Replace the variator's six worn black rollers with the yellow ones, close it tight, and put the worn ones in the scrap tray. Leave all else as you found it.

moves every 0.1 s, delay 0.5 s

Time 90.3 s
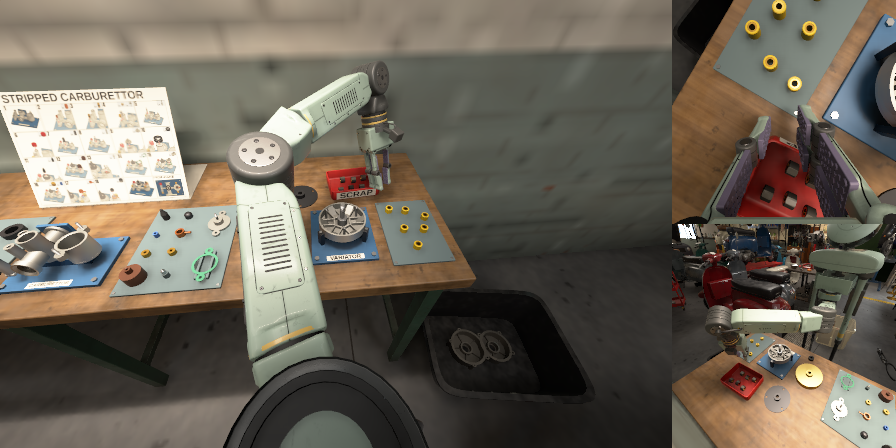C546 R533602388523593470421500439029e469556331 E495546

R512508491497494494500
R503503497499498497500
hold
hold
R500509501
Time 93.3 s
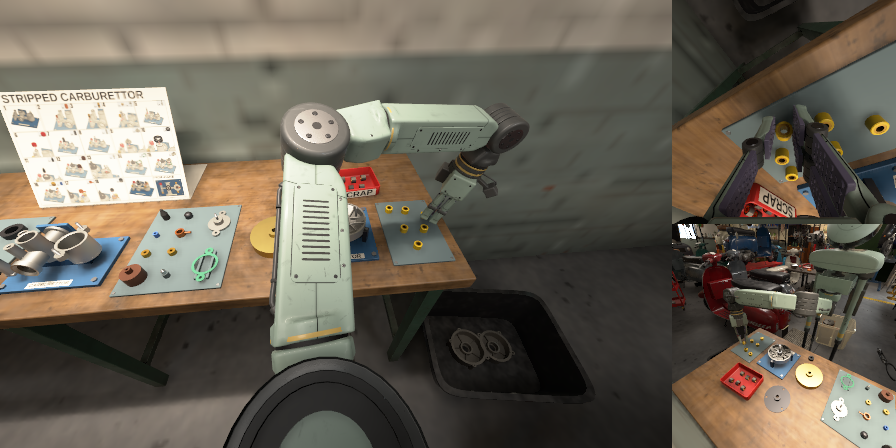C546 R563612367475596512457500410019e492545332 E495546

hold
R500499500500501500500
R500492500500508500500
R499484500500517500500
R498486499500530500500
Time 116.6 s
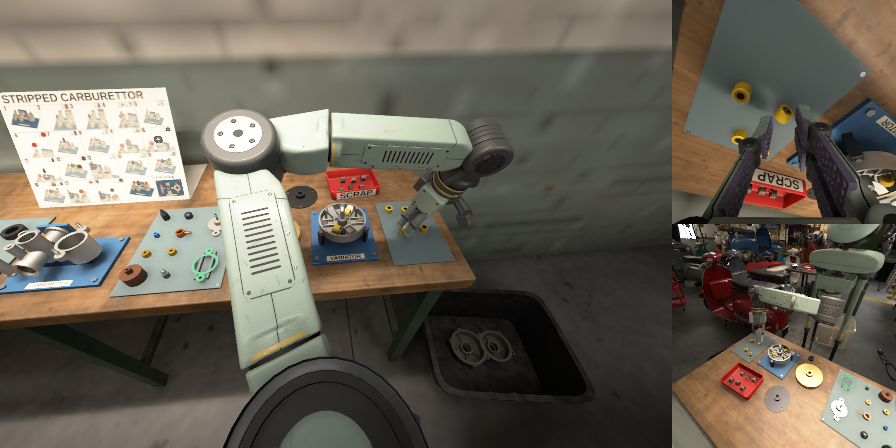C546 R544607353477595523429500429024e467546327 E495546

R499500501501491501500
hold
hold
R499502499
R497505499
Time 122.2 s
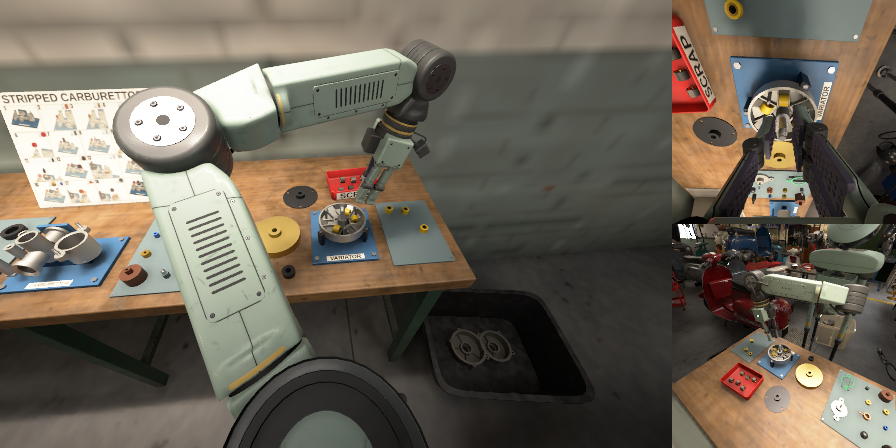C546 R516584357472596496515500401019e455535316 E495546

R530511499518465486500e492520505
R529513498519466489500e502514508
R529518498520465492500e515503511
R527522498521465494500e529500517
R525528498522466497500e545491519
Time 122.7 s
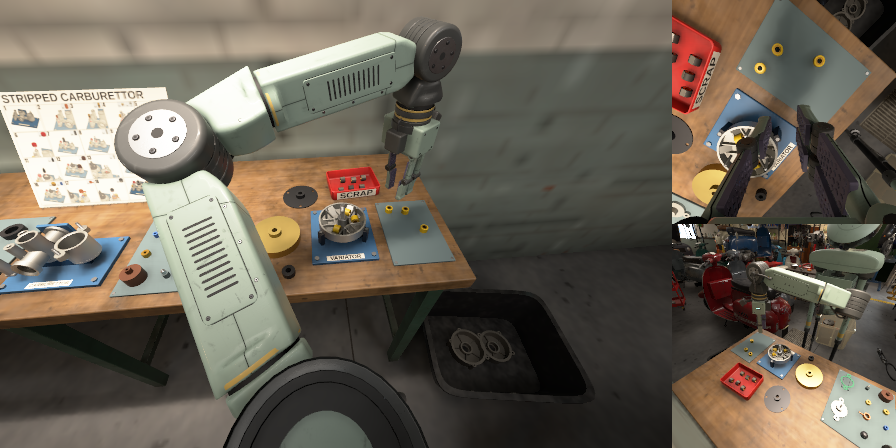C546 R534582357505600506569501428028e451540317 E495546

R522534498521466500500e560486520
R515534498518471502500
R509531499515477503500
R503520500509486502500
hold
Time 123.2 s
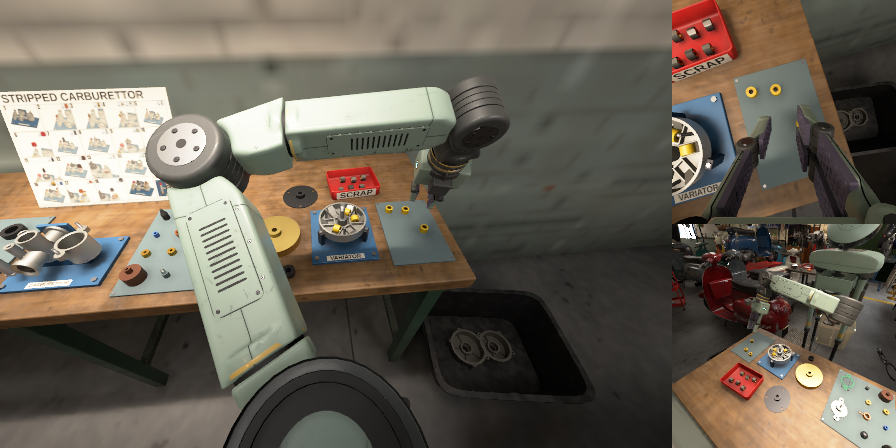C546 R550590356506589546599501486028e456545322 E495546

hold
R500500499
R500502500
R500509499
R500516499
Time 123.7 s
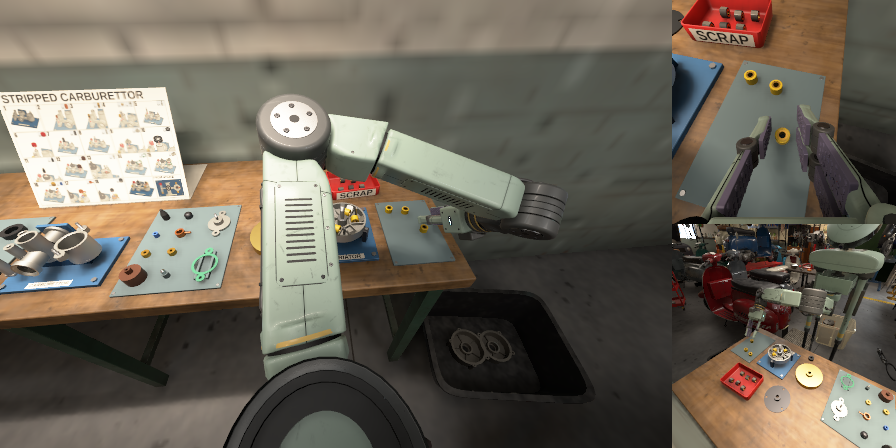C546 R557606356477571567594500533028e484542330 E495546

R500514499
R500507500500500500489
R500502500
R500501500
hold
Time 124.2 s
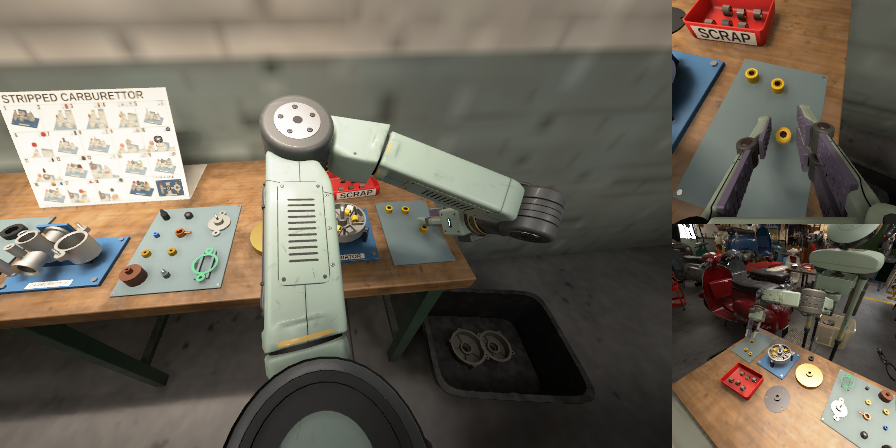C546 R557608355476571567594500534028e485543330 E495546

R500500500499500500500
R500498501496500499500
R499497502491500497500
R498496503483499494500
R498497504477499491500
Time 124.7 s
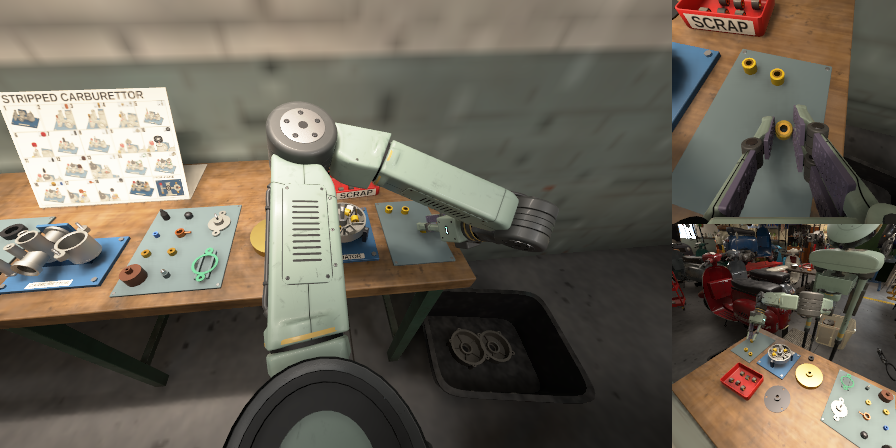C546 R557612355476571567594500534019e486545331 E495546

R498497506475500490500
R498499505475501490500
R498500505474500490500
R498501505475500491500
R498502505475500490500
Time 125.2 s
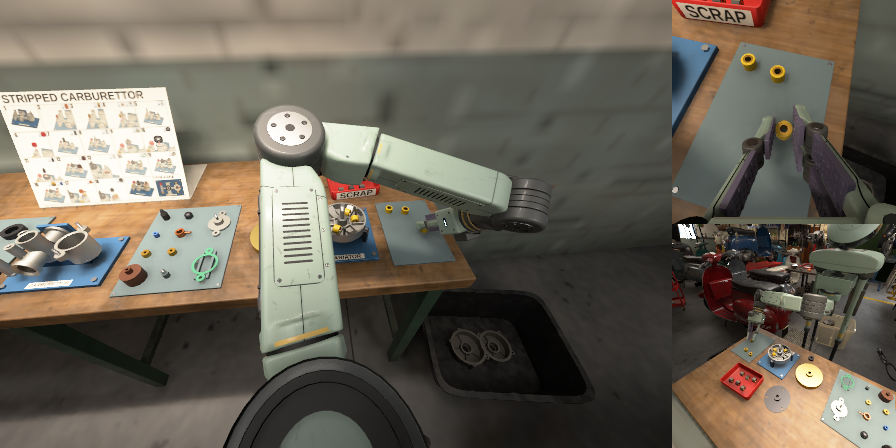C546 R557611356479580556594501534019e481547331 E495546

R498503504475500490500
R498505504475500491500
R499506503476500491500
R499505502485500495500
R499503502
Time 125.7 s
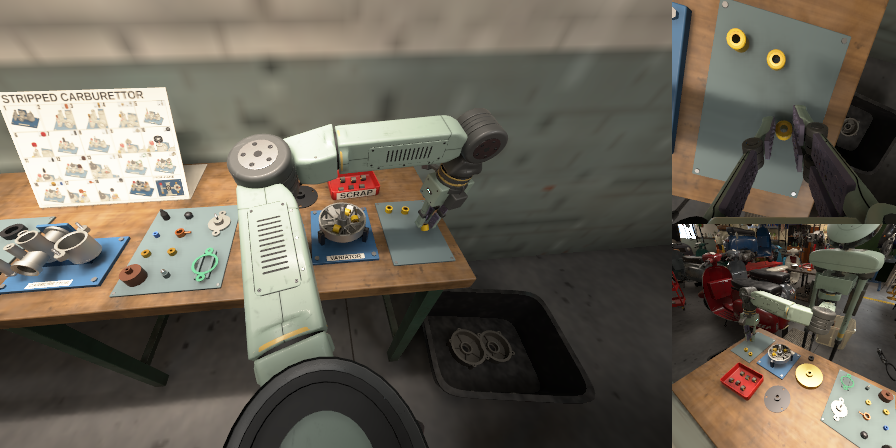C546 R556610359496599511594500534019e470558332 E495546

hold
R500503501501500500505
hold
hold
hold
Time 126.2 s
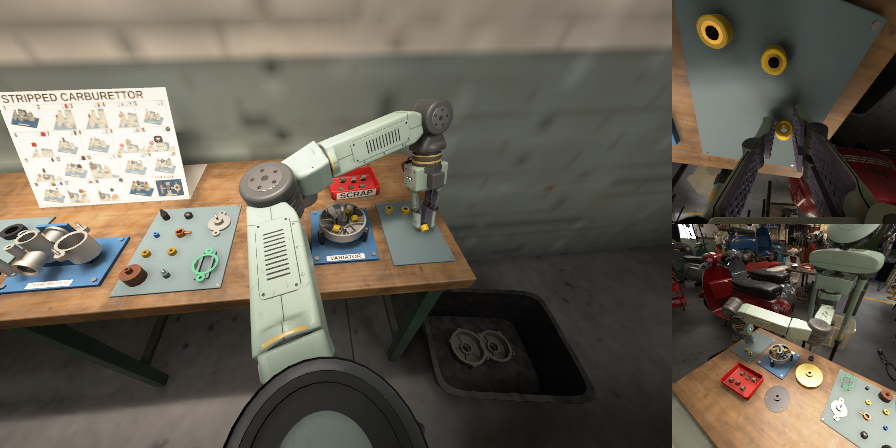C546 R555612361511594469594500534019e471571334 E495546

R500498500
R501492500503506501500
R501485499506514502500e507476499
R502486498510524502500e506464496
R501492498514533501500e503469495
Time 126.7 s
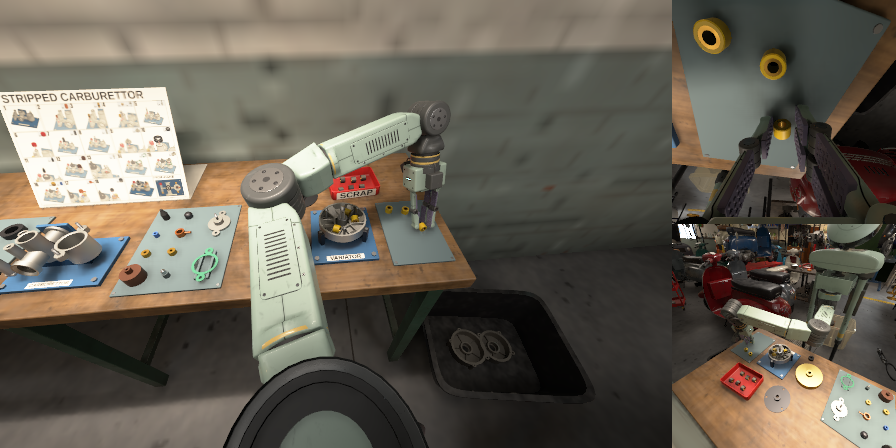C546 R555613361511594469594500534024e471571334 E495546

R501496498516538500500
R501497498516538498500
R501496498516538495500
R501497497515538492500
R501498498513538491500
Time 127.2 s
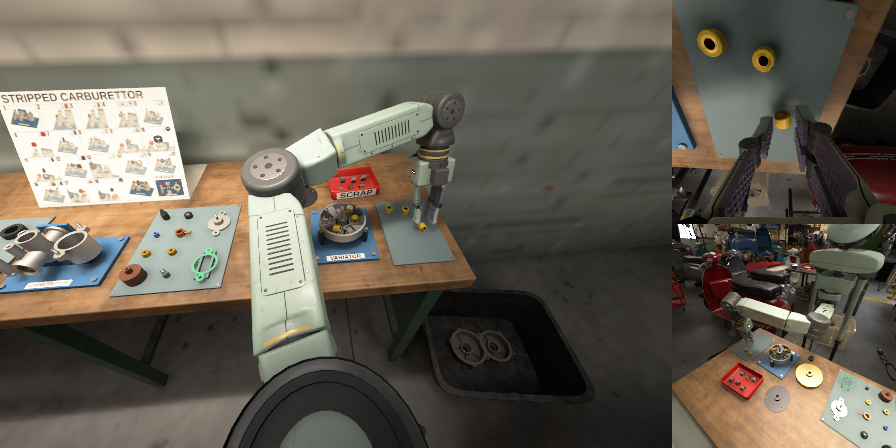C546 R555608361504597476599499514024e473562334 E495546

R501499498511539489500
R502500499509537487500
R502501500508535487500
R501501500505522492500
hold
